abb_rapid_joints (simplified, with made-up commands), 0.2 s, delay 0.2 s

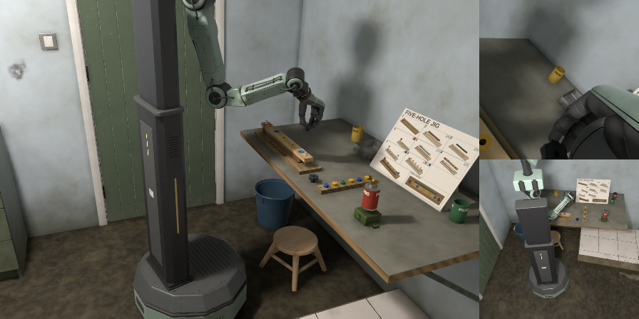R joints 55 7 108 33 -93 -51, 445 -306 206, 2 1 -100, 100 8 2, 31, tips 19 29 149, 31 79 150, 8 79 149, -13 52 67. Torso joints 828. Base. Camera -770 -1565 854, 51 75 -43, 83 -55 2
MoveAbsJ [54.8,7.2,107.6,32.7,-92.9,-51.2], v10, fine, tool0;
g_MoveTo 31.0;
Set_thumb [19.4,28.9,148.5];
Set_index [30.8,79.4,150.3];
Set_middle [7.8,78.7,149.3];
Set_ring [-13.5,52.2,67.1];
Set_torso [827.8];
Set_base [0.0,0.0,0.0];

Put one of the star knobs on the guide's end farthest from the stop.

MoveAbsJ [54.7,7.1,107.8,32.6,-92.9,-51.1], v20, fine, tool0;
g_MoveTo 15.8;
Set_thumb [21.2,50.9,142.6];
Set_index [28.8,65.5,146.3];
Set_middle [7.4,69.6,146.0];
Set_ring [-13.4,52.3,67.1];
Set_base [0.0,0.0,-1.8];
